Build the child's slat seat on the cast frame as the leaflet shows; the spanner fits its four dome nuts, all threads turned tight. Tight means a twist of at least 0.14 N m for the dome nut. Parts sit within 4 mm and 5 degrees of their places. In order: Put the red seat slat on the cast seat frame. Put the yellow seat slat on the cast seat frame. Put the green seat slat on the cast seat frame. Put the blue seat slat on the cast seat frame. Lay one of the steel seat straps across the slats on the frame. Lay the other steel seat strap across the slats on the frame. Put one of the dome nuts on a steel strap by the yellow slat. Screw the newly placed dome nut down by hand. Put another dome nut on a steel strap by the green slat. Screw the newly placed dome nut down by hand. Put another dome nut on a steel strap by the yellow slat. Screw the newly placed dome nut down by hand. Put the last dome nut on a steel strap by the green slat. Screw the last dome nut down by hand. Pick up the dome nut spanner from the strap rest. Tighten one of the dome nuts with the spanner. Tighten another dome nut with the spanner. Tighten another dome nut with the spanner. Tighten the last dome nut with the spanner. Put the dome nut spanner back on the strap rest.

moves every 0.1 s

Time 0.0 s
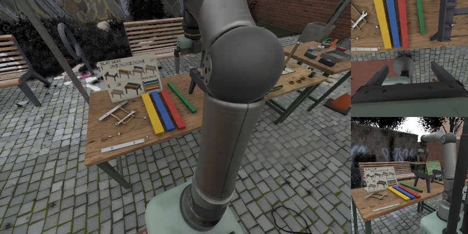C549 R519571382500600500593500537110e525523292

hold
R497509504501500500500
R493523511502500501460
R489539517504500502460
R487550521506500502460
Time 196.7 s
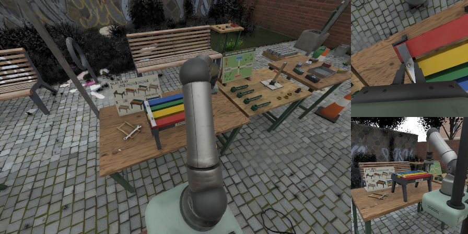C549 R554648415500600500400500495022e518553340

Re522491494
Re522493495
Re522494495
Re520495496
hold
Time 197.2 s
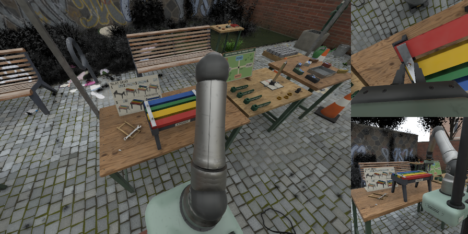C549 R554648415500600500400500495022e530549338

R500500500
hold
hold
R497485499499494500500
R491470496498487500507
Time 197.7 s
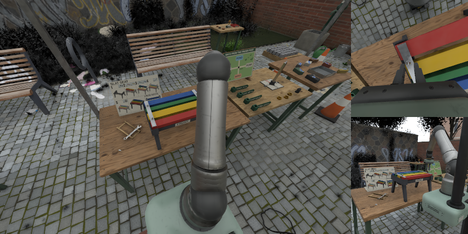C549 R554645414500600499400500491022e530548336

R478463490497480499500
R465463486496475499500
R456470483496472498500
R452479480496469498500
R449487479495468498500e487488481
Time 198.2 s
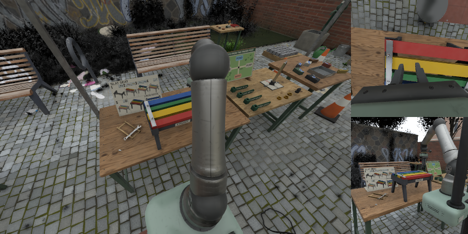C549 R532627405505600493420500441029e523539326

R449492480496467497500
R450497481496466496500
R450500481497465496500
R452503482497464496500
R453504482498464495500
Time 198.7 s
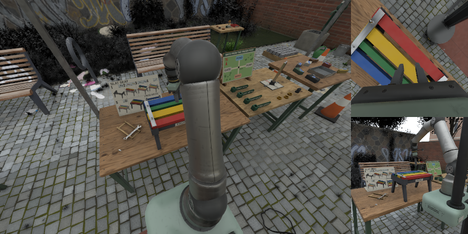C549 R504626395518598495475500403029e515534318

R452507483499464495500
R453509484500464495500
R454511485501463495500
R455512485501463495500
R455513485502463495500
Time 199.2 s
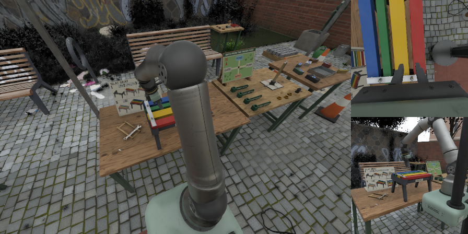C549 R481631387526596510537500407029e506533312

R455515486503463495500e489500496
R455517487503463496500
R456518487503464497500
R456519487504464498500
R456520486505464498500
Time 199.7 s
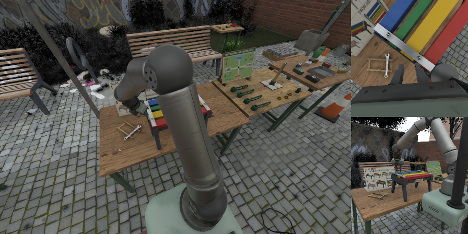C549 R456641380518593533589499454029e499534310

R457522487505465499500
R456524487505465500500
R457526487505465500500
R458528486505466501500
R459530486505466502500e480513505
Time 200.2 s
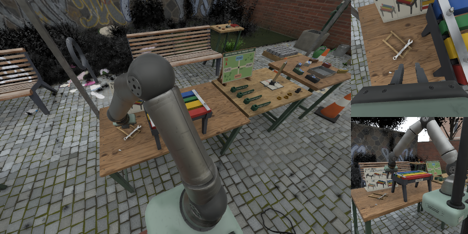C549 R430657372488588545597500526029e490538311

R462531487505468502500
R471526490503475502500
R479520492502481502500
R484518494502484502500e485511502
R484519493502485501500e499513520
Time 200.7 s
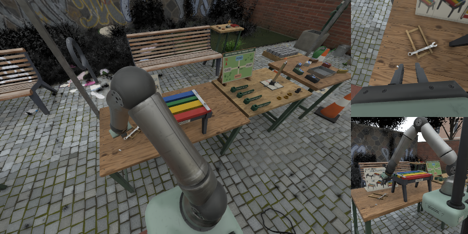C549 R416670366467585540577500563029e479545312

R482524493502482501500e511521541
R477530492502478503500e516531553
R475536491502475504500e517541557
R476542490502473504500e519553559
R479547491502473504500e523564559
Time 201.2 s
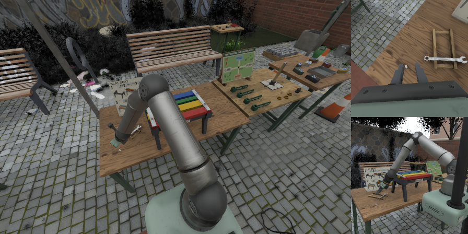C549 R404690361449582524543500590029e485564338

R485548494502475504500e525568552
R490543495501479504500e524563540
R495533497501485503500e518549526
R498522499501491502500
R499510500500496501500
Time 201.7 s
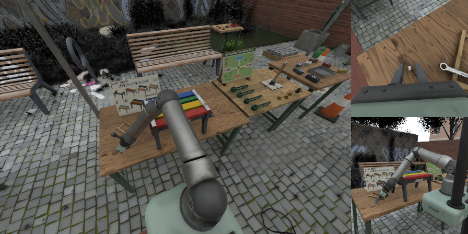C549 R400708359440579509515500599029e494592355

hold
hold
R501505500500499500500
R501510500500497501500
R500511500500497501500
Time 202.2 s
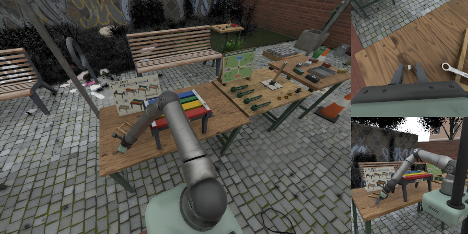C549 R401711359439579507512500599029e495595357

R500510500500497500500e504513504
R500508499
R500506500500499500500
hold
R500501500
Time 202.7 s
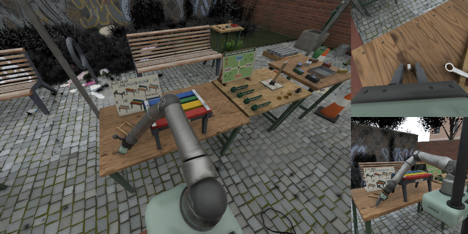C549 R400714359439579505509500600029e496600358

R501501500500500500471
hold
R500500500
hold
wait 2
R501484499e506489500
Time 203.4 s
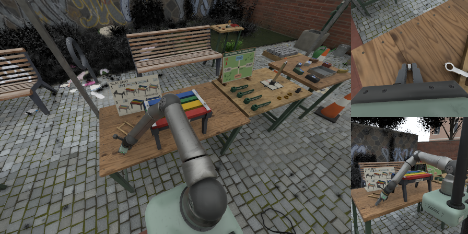C549 R401713358439579505509500600014e497600358

R502466498e510473498
R506451497e510456492
R508443494e508443484
R511440492e507437477
R511439491e506436470
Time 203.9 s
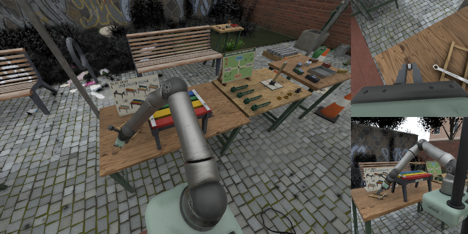C549 R405684356439579506509500600014e502575352

R511440492e505436462
R512440491e503436453
R512439490e501439445
R512440491e501444439
R513440491e503451436
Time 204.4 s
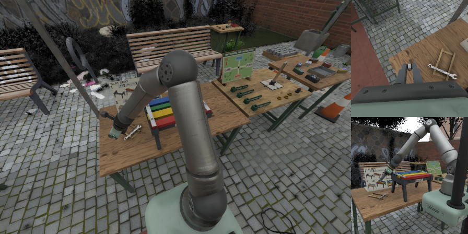C549 R411654351439579506509500600014e504542326

R512440491e507459437
R512443491
R511448492
R509460494
R506474496
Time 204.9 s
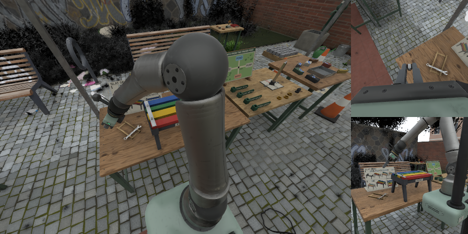C549 R418624347439579506509500600014e510526297

R502487498
hold
hold
hold
R499497515506504502500
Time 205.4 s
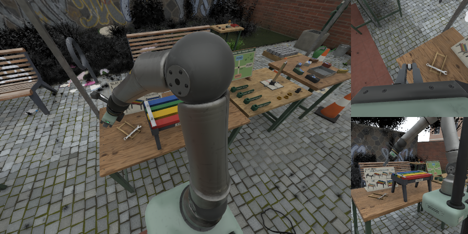C549 R418621347439579507510499600014e511525294

R498493532512510503500
R500489545516514504500
R502484551519516505500
R508480555520517505500
R513478555521518504500
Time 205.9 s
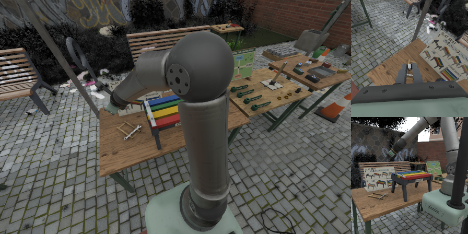C549 R420613373441565548538470588014e511525295

R518476553521518502500e497501502
R522474550521518501500
R527473546521518500500
R534474545520519498500
R538474541518520496500
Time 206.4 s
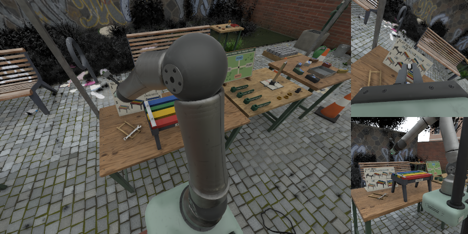C549 R435599399464539585562442553014e510526297

R541475537517520494500
R547479534515520490500
R550484532512519487500
R550496531505516482500
R550509531498514477500
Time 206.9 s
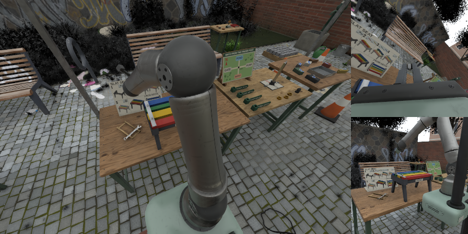C549 R461592418504525597555418519014e507528301

R550518530492511474500
R549521527487508473500
R548522525485506472500
R548524523483504471500
R549525520481502471500
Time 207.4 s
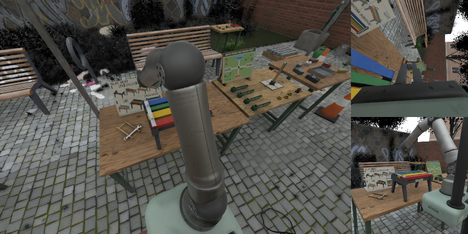C549 R489604432533540586511408538014e505533312

R548526517479500472500
R547528515477498473500
R546531513476497474500
R546534511476495475500
R545536509475493476500
